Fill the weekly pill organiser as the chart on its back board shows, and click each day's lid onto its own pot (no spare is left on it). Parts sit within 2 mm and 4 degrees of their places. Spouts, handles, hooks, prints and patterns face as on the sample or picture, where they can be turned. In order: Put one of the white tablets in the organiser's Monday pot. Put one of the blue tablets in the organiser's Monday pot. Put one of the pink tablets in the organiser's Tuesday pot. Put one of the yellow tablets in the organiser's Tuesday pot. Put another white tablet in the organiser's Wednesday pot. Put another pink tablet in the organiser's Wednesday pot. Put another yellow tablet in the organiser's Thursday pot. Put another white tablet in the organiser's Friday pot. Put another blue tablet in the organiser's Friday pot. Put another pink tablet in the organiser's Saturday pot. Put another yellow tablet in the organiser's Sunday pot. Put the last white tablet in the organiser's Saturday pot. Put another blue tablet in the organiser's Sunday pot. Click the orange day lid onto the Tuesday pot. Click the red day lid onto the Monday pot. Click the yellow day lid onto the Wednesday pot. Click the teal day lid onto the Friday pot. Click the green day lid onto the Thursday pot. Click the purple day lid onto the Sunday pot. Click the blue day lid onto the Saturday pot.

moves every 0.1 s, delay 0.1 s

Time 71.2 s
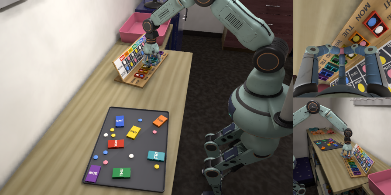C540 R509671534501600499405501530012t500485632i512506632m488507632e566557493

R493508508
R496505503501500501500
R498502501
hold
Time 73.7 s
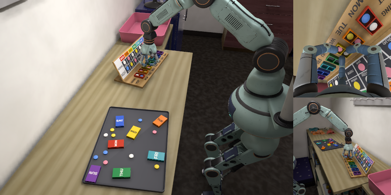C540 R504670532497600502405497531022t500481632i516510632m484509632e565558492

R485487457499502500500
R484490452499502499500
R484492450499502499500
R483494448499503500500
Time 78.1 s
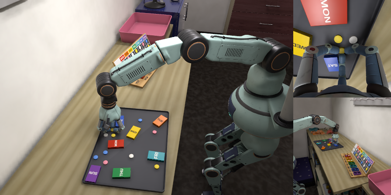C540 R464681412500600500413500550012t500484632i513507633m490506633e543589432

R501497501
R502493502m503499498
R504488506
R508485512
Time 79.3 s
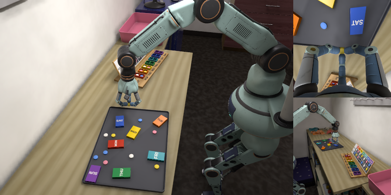C540 R483667442499600500413500550011t500485633i512507633m489506633e554557448

R526493547
R525494547
R525495548
R523496548
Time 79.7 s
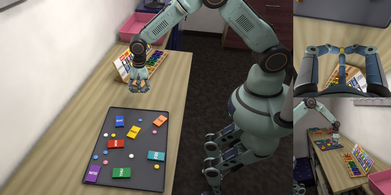C540 R494664463499600499413500550011t500485633i512507633m489506632e562548458

R523497550
R521498549
R520499550
R519499551
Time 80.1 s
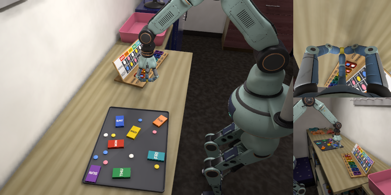C540 R504663484500600499413500550011t500485633i512507633m489506632e567543467

R518500552
R516501551
R513503551
R511504552
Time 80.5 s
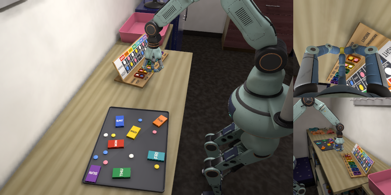C540 R512663507500600499413500550011t500485633i512507633m489506632e571543477

R508505552
R505507553
R500509552
R494511551
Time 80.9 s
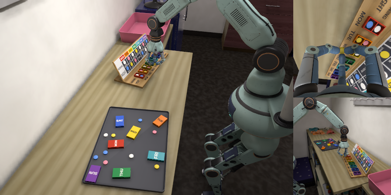C540 R515666530500600499413501550011t500485633i512507633m489506632e571549488

R489513544
R485514535
R484513525
R485510515
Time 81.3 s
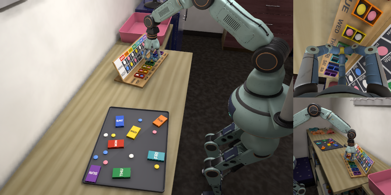C540 R510671548501600499413501550011t500485633i512507633m489506632e567562500

R488507508i495498497m504499498
R491505505
R495503502
hold
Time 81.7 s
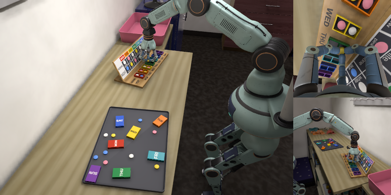C540 R505674552500600499413501550011t500485633i512508633m489506633e564570503

hold
hold
R501503500500499501500
R501505500501499502500
hold
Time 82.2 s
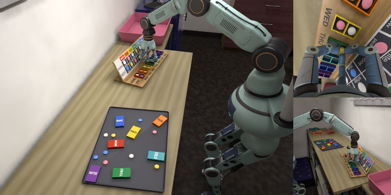C540 R505675552500600500413500549011t500485633i512508633m489506633e564570503

hold
R499500500
hold
hold
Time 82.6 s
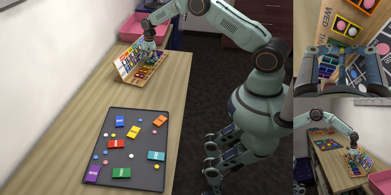C540 R505676552498600501413498549011t500485633i512508633m489506633e564570503

hold
Ri496498497m503499498
Rt500501499i499499499m501500499
Rt500499500i501501500m499501500
Rt500496500i503502500m497502500
Rt500494500i505503500m495503500
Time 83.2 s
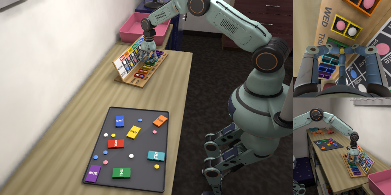C540 R505676552498600501413498549012t500485632i512508633m489507632e564570503

Rt500496500m494503500
Ri503501500
hold
R500499499
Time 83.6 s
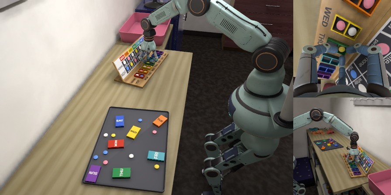C540 R505676552498600501413498549023t500480633i517510633m483510632e564570503

R499494497
R499489492
R499486483
R498487474t500499500i501501500m499501500
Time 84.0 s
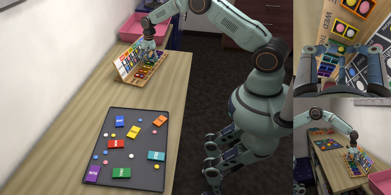C540 R505673549498600501413498549024t500480633i517510633m483510633e564568501

R496488465
R495489456
R495490451499500499500t500499500i501500500
R495491448
